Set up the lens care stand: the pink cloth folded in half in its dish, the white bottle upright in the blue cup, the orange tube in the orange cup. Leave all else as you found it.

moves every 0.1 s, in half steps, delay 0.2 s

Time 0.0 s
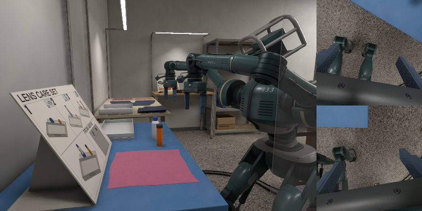C509 R519542561500600500461500592110e586492594 L539543461500600500462500592110e585499401

hold
R506510488500498500500 L487494500500496500500
R516526471500496500500 L466484501500490500500
R522540456500494500500 L447476502500486500500
R526546448500492500500 L440474502500484500500
R524540452500492500500 L444476502500486500500
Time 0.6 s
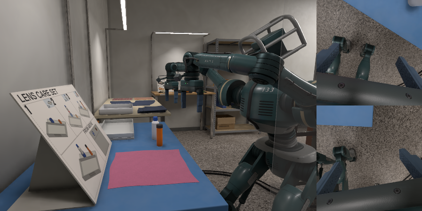C509 R521547555499600500459500591110e585493595 L533540461500600500456500590110e583499406

R519530466500494500500 L458482501498490501500
R512518479 L476490501498494501500
R506508491 L490496500
R500502497497500500500 L497498500501498502500
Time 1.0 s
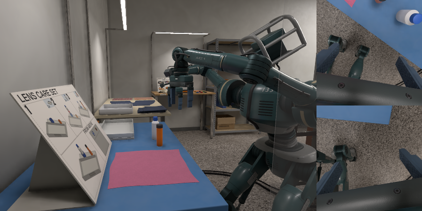C509 R525554548499600501455499589110e584493595 L523536461501600500449500586110e581499416

R500500500 L500500500
hold
hold
B501498503
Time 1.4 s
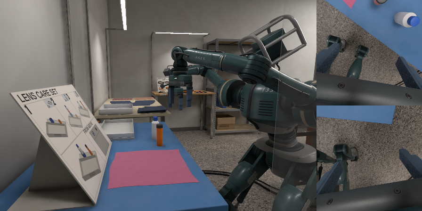C509 R526554547499600499455500589110e584494595 L523536461500600500448500586110e581499416

B505495511
B510489521
B515484532
B520479542
B524475551
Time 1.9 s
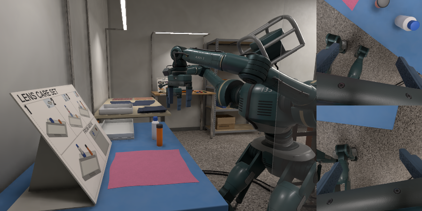C509 R519554544499600499451500587110e572494594 L521536458500600500445499583110e580499415

B528471557
B530469562
B533467567
B534466571
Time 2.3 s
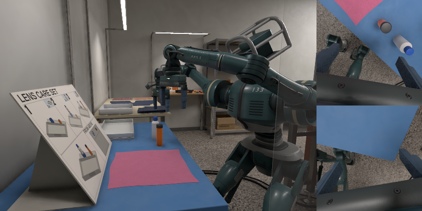C509 R497554530500600499438500579110e540494587 L512536445500600500432499574110e577499412

B535466572
B533467569
B532468565
B530469562
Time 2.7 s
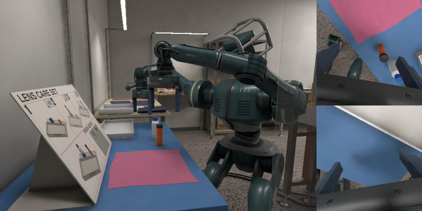C509 R470554506500600499423500564110e500494570 L503536426500600500418500558110e574499407

B527472557
B523476550
B519480540
B514485530
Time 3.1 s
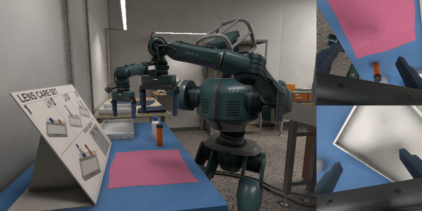C509 R452554481500600499413500549110e471494551 L499536408500600500409500542110e572499403

B510490521
B505495511
hold
hold
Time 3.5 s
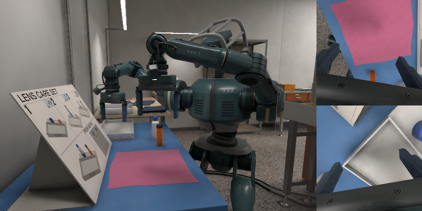C509 R446554468500600499409500541110e461494542 L498536400500600500406500534110e571499401

hold
hold
R521512475500496500483 L498502494500496500483
R545522449500492500462 L496506488497492500462
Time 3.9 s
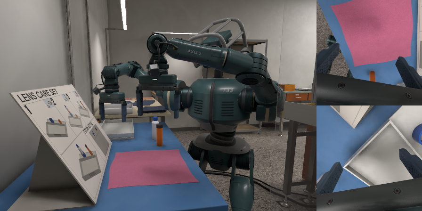C509 R446554468500600499409500541110e461494542 L498536400500600500406500534110e571499401

R558528434497488500500e486476438 L496510481497490500500
R564530428497486500460e491466427 L495512479497490500460
R567528426497486500468e495462416 L496516478497488500467
R570526423497484500472e500464410 L494522475496486501471
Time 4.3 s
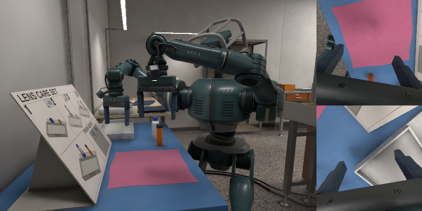C509 R457560456500600498406500534080e458489530 L497538396500600499404500528080e570500401

R572520422494482499500e508468410 L495534469496482501500
R574514425494480499500e504482415 L494548465494478499500
R570508433494474499500e492502426 L492562456493474500500
R561504445496470501500e485518439 L490568450494474502500
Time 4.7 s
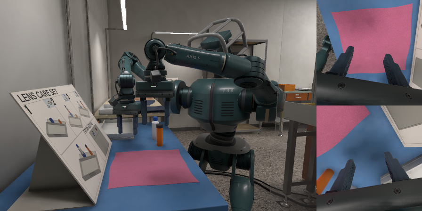C509 R470564441500600497403501523052e459482510 L496544391500600496401501517051e569504401

R552500456496470501500e486520451 L489568448496476501500
R544500465496470501500e489518461 L488562454496478501500
R534500475497474500500e493514470 L490550463497482502500
R524500482497480500500e495512479 L493540470498488501500
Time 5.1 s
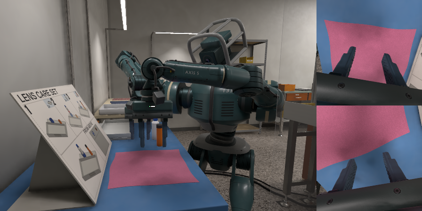C509 R484565430500600494400500499052e457486499 L493559379501600492400501496051e566512400

R513500490e497506490 L497520482498494501500
Re499502498
R501500502500500500500 L500500500
hold
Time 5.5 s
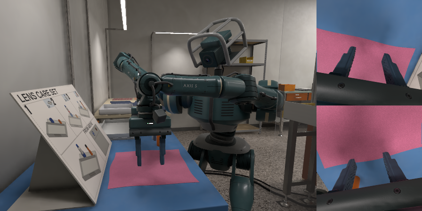C509 R487565427501600493400500490052e456487496 L493565375501600491400500490051e564515400

R498504501 L501504502
R501526502500498500500 L506528505500498500500
R505550504500496500500 L512554509500496500500
R507552502e487526482 L511558504
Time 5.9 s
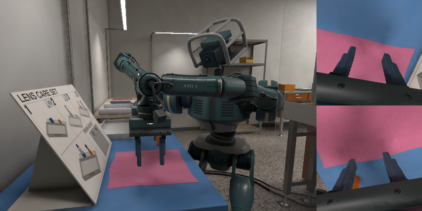C509 R487566427501600493400500490052e456488495 L493565376501600491400500490051e566516399

R504542502e482534486 L504544502
R501532502e486526491 L501532502
R500522500 L501520502
R500512500 L503510500
